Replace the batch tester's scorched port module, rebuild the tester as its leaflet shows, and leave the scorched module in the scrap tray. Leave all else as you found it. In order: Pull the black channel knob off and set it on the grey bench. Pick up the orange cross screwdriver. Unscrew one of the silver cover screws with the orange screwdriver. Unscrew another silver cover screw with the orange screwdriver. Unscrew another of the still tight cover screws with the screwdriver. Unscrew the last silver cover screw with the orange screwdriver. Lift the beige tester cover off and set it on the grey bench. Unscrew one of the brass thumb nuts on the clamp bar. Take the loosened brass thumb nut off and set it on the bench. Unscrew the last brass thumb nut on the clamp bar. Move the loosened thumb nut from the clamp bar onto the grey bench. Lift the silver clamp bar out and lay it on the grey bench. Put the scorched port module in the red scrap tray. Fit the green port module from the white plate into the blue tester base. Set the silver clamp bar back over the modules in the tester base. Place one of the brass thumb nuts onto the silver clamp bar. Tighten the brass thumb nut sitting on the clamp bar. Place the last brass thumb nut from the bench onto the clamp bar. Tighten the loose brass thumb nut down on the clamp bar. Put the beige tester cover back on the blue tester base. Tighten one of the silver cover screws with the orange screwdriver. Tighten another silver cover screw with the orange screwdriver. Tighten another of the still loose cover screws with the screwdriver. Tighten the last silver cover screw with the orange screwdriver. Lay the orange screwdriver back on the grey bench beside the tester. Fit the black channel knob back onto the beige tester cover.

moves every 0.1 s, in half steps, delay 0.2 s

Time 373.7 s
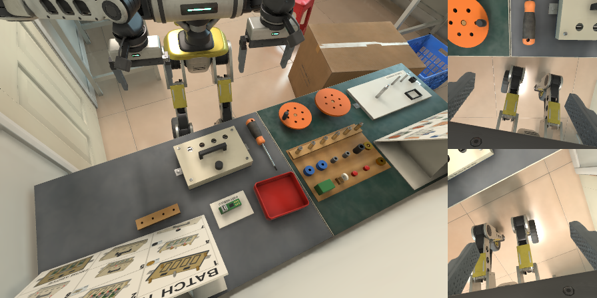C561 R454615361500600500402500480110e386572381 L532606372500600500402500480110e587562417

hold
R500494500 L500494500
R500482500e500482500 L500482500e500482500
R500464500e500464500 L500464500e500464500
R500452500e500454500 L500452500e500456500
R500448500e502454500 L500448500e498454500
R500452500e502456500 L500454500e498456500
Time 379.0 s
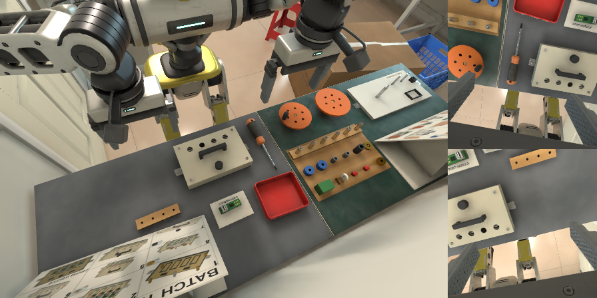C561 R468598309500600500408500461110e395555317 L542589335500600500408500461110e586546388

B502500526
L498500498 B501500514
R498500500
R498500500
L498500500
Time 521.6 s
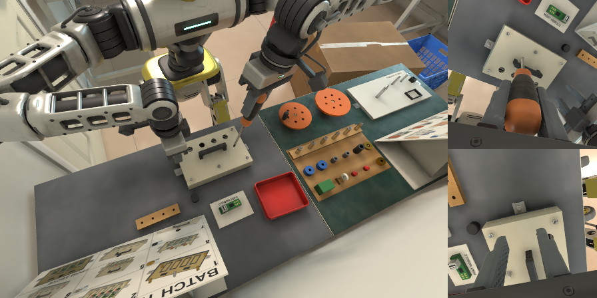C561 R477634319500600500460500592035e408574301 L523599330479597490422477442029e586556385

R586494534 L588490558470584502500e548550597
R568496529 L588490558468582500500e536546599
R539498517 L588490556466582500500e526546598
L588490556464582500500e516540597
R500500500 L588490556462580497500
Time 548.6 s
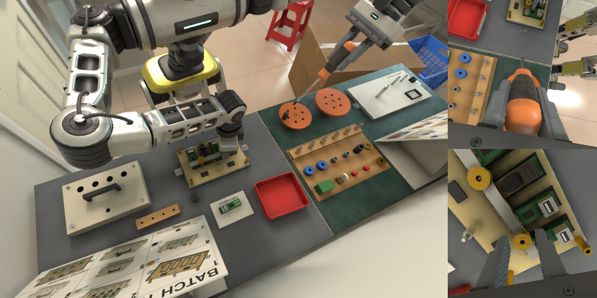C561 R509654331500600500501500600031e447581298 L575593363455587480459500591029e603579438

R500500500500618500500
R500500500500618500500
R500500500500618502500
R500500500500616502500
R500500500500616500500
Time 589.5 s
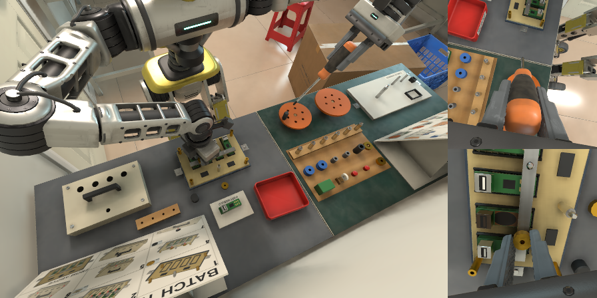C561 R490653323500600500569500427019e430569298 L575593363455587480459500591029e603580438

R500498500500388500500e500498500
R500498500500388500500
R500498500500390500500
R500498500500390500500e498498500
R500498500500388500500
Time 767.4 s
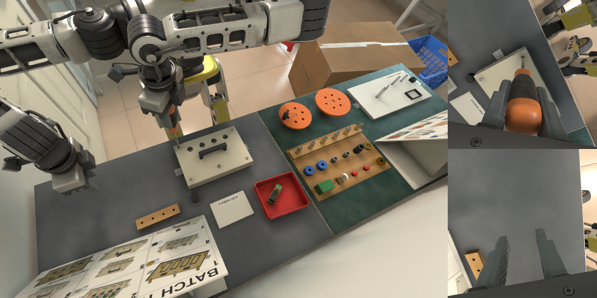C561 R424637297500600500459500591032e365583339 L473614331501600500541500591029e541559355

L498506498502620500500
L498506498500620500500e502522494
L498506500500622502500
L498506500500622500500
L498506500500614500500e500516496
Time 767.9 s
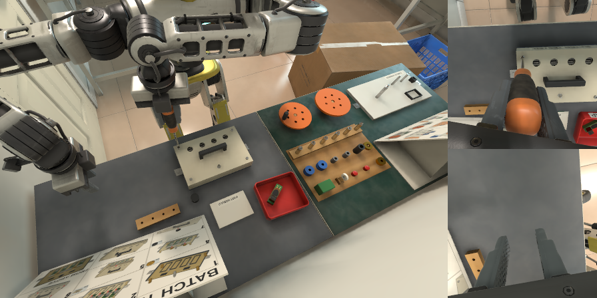C561 R424637297500600500459500591032e365583339 L473614331500600499600500503029e541564353

L500506500502572500500
hold
hold
L500506500500502500500
L500504500
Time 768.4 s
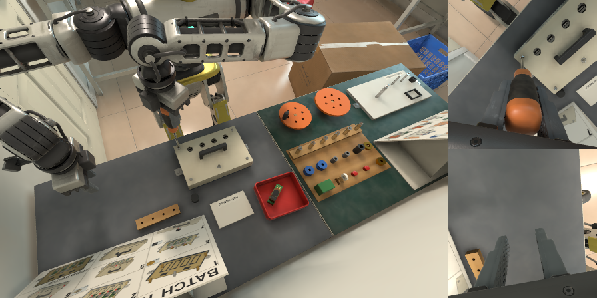C561 R424637297500600500459500591032e365583339 L473614331500600499582500442029e541567352

L500498500
L500492500500492500500
L502492500500450500500
L502496500500406500500
L502498498500386500500e502480506
L502498500500382500500
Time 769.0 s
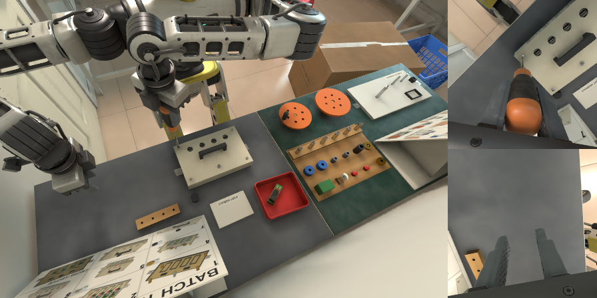C561 R424637297500600500459500591032e365583339 L473613331500600499589500455029e541566353

L502500502500382500500
L502500502500382500500e500478506
L502500500500380500500
L500500500500380500500e497472510
L500500502500382500500
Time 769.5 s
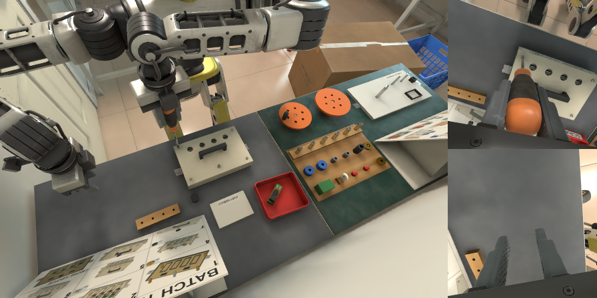C561 R424637297500600500459500591032e365583339 L473613331500600500581500559029e541561354

L500498502500382500500
L500500502500382500500e495472510
L500500502500380500500
L498500502500380500500e491468513
L498500502500382500500
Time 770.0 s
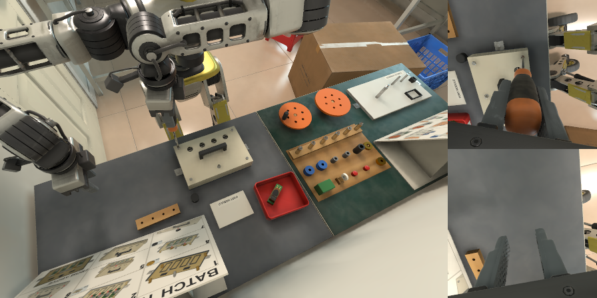C561 R424637297500600500459500591032e365583339 L473613332501600500482500598029e540554357

L498498500500382500500e489470515
L498498502500382500500
L498500500500380500500e485466519
L498500500500380500500
L498498498500382500500e482466523
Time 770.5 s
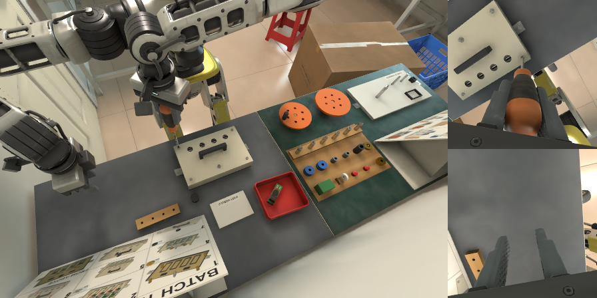C561 R424637297500600500459500591032e365583339 L473613332501600501404500527029e538546360

L498498498500382500500
L500500498498382500500
L500502500498390500500e491484511
L500506500500430500500
L500512500500482500500e509516489
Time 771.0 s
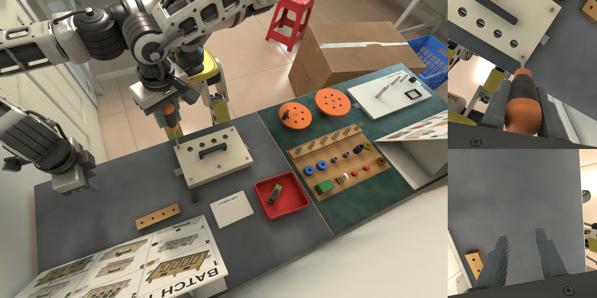C561 R424637297500600500459500591032e365583339 L472613332500600501434500425029e532537366

L500510500500546500500e522532477
L502508500500596500500e526538474
L502506500500616500500e524538476
L502506500500620500500
L502506500500622500500e517536481
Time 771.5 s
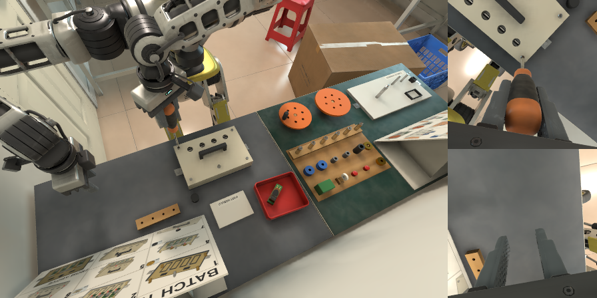C561 R424637297500600500459500591032e365583339 L472614332500600501430500428029e535542363

L502506500500622502500
L502506498500620500500e513534485
L502506498500620500500
L502506498500622500500e509532487
L502506498500622500500
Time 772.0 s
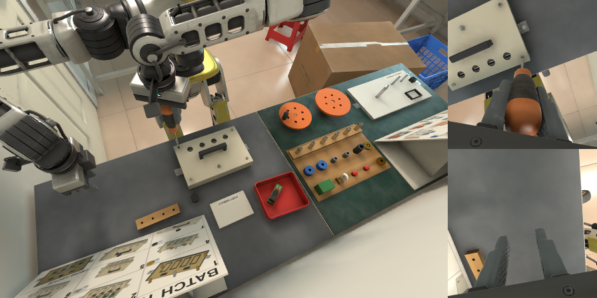C561 R424637298500600500459500591032e365583339 L473614332500600500405500531029e539551358

L500506498500622500500e507528490
L500506498500620500500e505520492
L500506498500620500500e504516494
L500506498500622502500
L500506498502622500500e503526492
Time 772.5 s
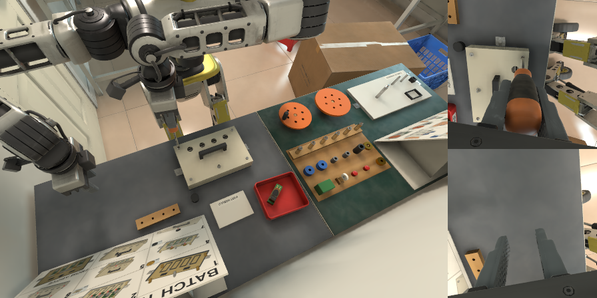C561 R424637297500600500459500591032e365583339 L473614332501600500486500599029e541558355

L498506498502622500500
L498506498500620500500e502522494
L500506498500620502500
L498506498500622502500
L498506500500622500500e500520494
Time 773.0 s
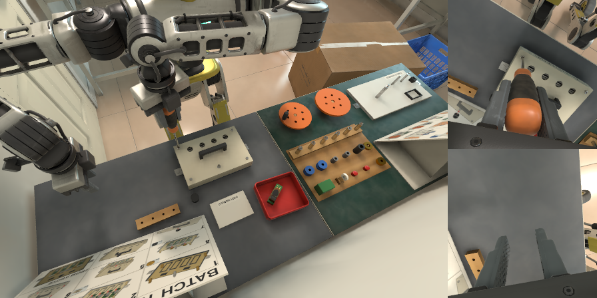C561 R424637297500600500459500591032e365583339 L473614331501600499583500556029e541563353

L498506500500622500500
L498504500500612500500
L500498500500570500500
L500492500500518500500
L502492498500456500500e500484504
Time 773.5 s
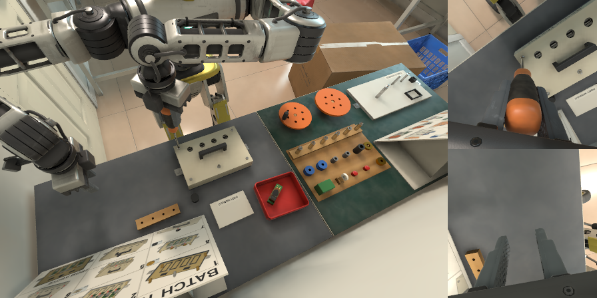C561 R424637297500600500459500591032e365583339 L473614331500600499588500452029e541569352

L502496498500408500500e502478506
L502498500500386500500
L502498502500382500500
L502500500500382500500e500478506
L502500500500382500500
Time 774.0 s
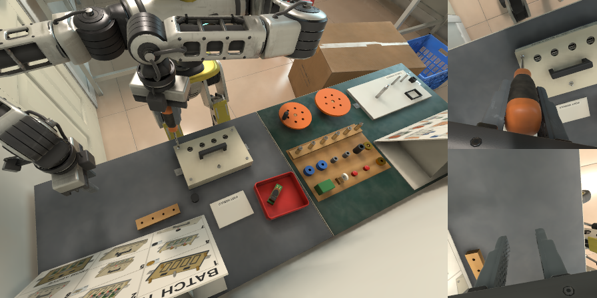C561 R424637297500600500459500591032e365584339 L473613331500600499600500496029e541566353

L500498502500380500500
L500500502500380500500e497476508
L500500502500382500500
L500500502500382500500
L500500502500380500500
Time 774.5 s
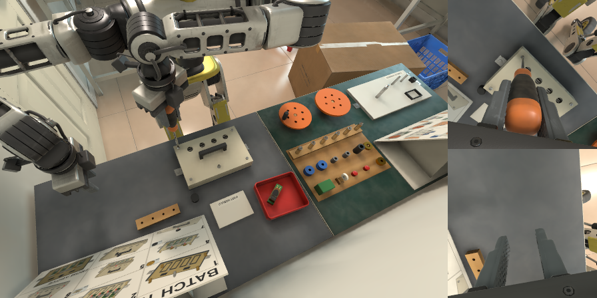C561 R424637297500600500459500591032e365584339 L473613331501600500547500588029e541560355

L500500502500380500500
L498498502500382500500
L498498500500382500500e493474510
L498500500500382500500
L500500502500382500500e491468513
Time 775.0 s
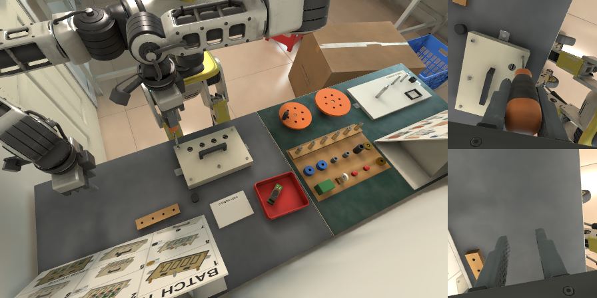C561 R424637297500600500459500591032e365584339 L473613332501600500441500581029e540555356

L498500500500380500500
L498500500500380500500e487466517
L498500500500382500500
L500498500498382500500
L500498498498382500500e482466523
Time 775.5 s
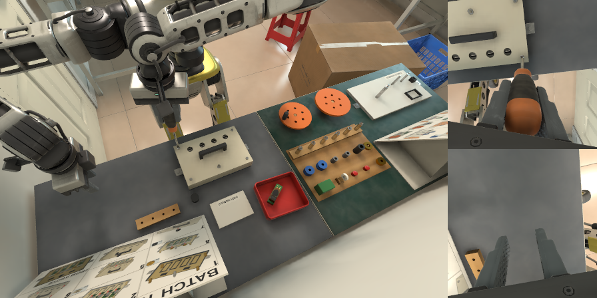C561 R424637297500600500459500591032e365583339 L473613332500600501402500482029e537546360

L500500498500388500500
L498506498500430500500
L500512500500476500500
L500510500
hold
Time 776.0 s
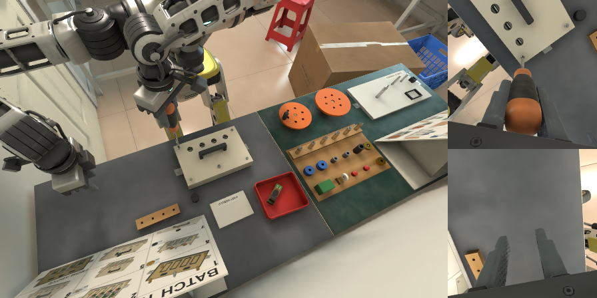C561 R424637297500600500459500591032e365584339 L472614332500600500458500409029e533539365

hold
L502506500500550500500e509512493
L502506502500600500500
L502506502500620500500e520534477
L502506500500622500500
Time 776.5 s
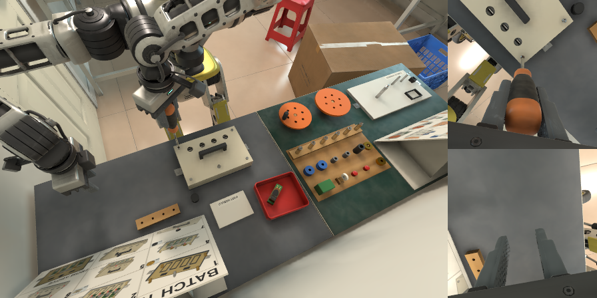C561 R424637298500600500459500591032e365584339 L472614332499600501439500421029e534540364

L502506500500622500500e517534481
L502506498500620500500
L502506498500620500500
L502506498500622500500e511532485
L502506498500622502500
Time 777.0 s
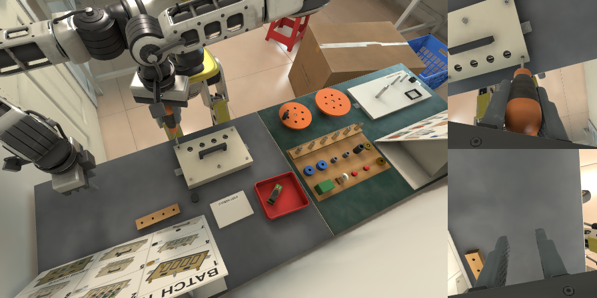C561 R424637298500600500459500591032e365583339 L473614332501600501402500520029e538549359

L502506498500622502500
L500506498500622500500e507530490
L500506498500620500500
L500506498500620500500e505528490
L500506498500622500500
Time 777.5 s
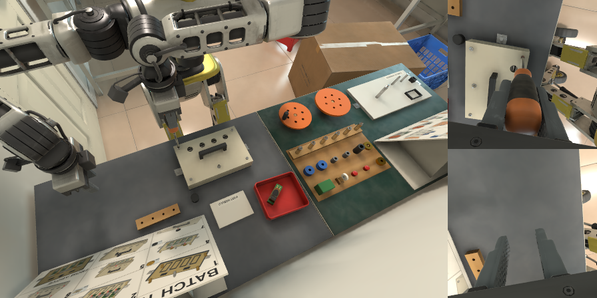C561 R424637297500600500459500591032e365583339 L473614332501600500475500597029e541557356

L500506498500622500500e503524492
L498506498502622500500
L498506498502622500500
L498506498500622500500e502522494
L500506498500622502500
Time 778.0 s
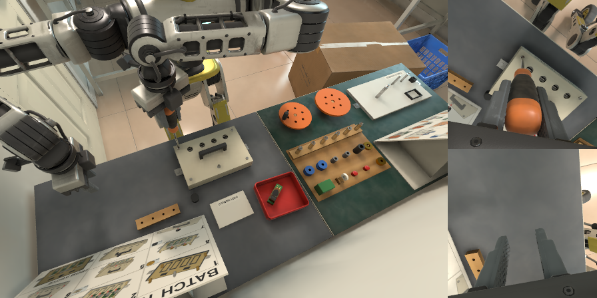C561 R424637297500600500459500591032e365583339 L473614331501600499576500565029e541563353

L500506498502620502500
L498506500502620500500e500518496
L498504500500614500500
L500498500500572500500
L500492500500518500500
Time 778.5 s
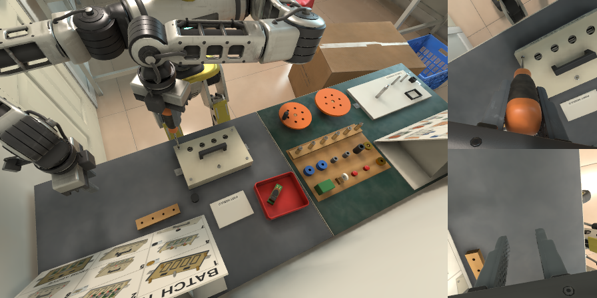C561 R424637297500600500459500591032e365583339 L473614331500600499592500461029e541568352

L500492500500456500500
L502496500500408500500e502482504
L502500500500386500500
L502498500500382500500
L502498500500382500500e500480506
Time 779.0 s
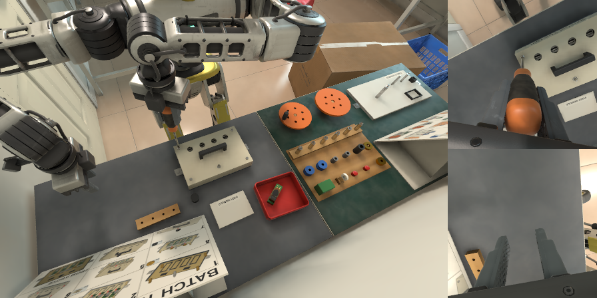C561 R424637297500600500459500591032e365583339 L473613331500600499599500485029e541568352

L502500500500380500500
L502500502500380500500
L500500502500382500500e499474508
L500500502500382500500
L500498502500382500500
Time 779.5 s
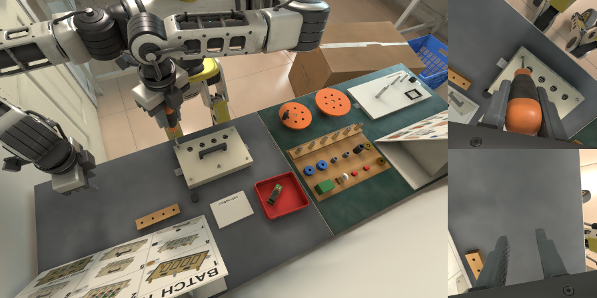C561 R424637297500600500459500591032e365584339 L473613331500600500557500582029e541563354

L500500502500382500500e495476508
L500500502500380500500
L498498502500380500500e493470512
L498498500500382500500
L498500500500382500500
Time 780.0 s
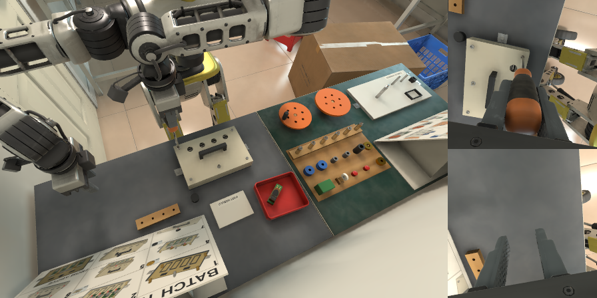C561 R424637297500600500459500591032e365583339 L473613332501600500451500587029e541556356

L498500500500380500500e491470513
L498500500500380500500
L498500500500382500500e489466519
L500500500500382500500
L500498500500382500500
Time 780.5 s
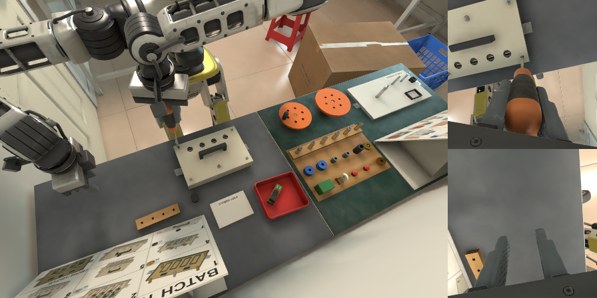C561 R424637297500600500459500591032e365583339 L472613332500600501400500493029e538548359

L498498498498382500500e482464523
L498500498498388500500
L500506500500430500500
L500512500500484500500
L502510500500546500500e507512490
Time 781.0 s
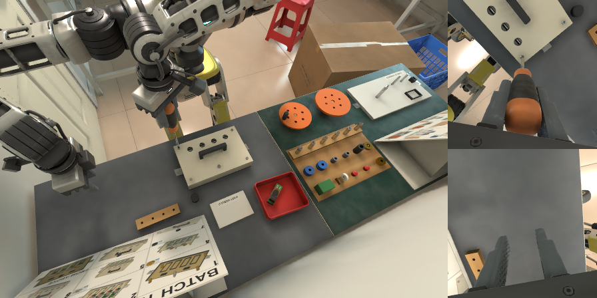C561 R424637297500600500459500591032e365583339 L472613332500600500456500410029e533539365

L502508502500594500500e515524483
L502506500500616500500e519534479
L502506500500622500500
L502506500500622500500
L502506500500620500500e515534481
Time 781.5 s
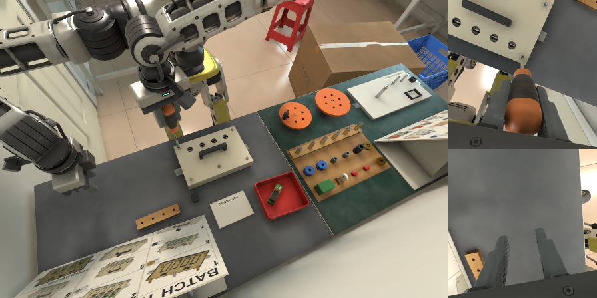C561 R424637298500600500459500591032e365583339 L472614332500600501411500455029e536543362

L502506498500620500500
L502506498500622500500e511532485
L502506498500622502500
L502506498500620502500e509530489
L500506496500620500500
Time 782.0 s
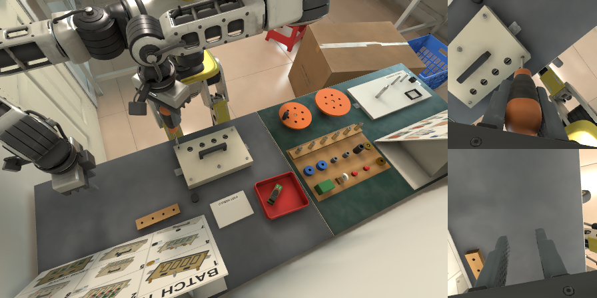C561 R424637297500600500459500591032e365583339 L473614332501600500420500561029e539552357

L500506496500622500500
L500506498500622500500e505528490
L500506498500620502500
L500506498500622500500e505524492
L498506498500622500500
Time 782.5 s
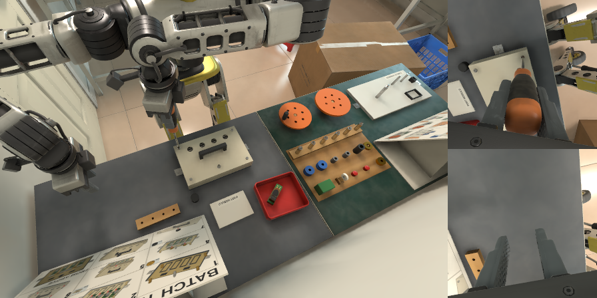C561 R424637297500600500459500591032e365584339 L473614332501600500519500598029e541559355

L498506498500620500500
L498506498502620500500e500522494
L498506498502622500500
L498506500500622500500
L500506500500620502500e504518496
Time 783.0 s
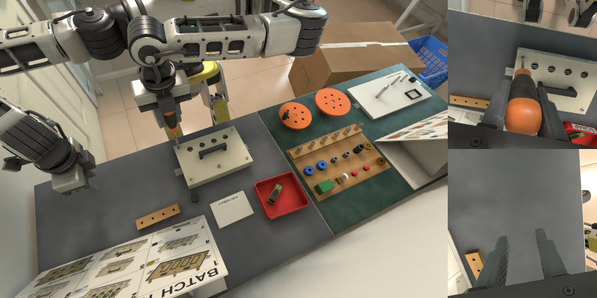C561 R424637297500600500459500591032e365583339 L473614331501600499597500525029e541565353

L500504500502612500500
L500498500502572500500
L500492500500528500500
hold
L500496500
